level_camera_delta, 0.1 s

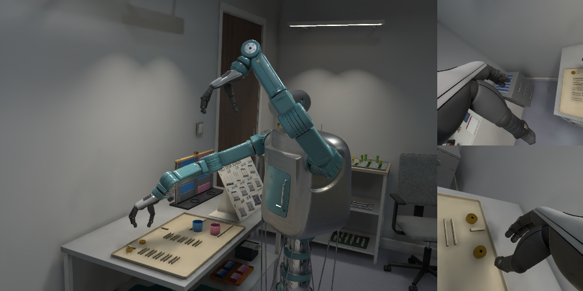R -309 663 1601, -8 100 -2, -97 -8 -23, 42, tips 15 18 124, 21 76 125, 4 75 125. L 8 125 1338, 0 100 0, 94 0 35, 96, tips 15 12 123, 21 -106 124, 4 -106 125. Base. Camera 750, 1 18 98, 100 -4 0

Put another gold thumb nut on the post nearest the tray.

R507525480500486501499t500500500i501499500m500501500 L500500500 B500500500
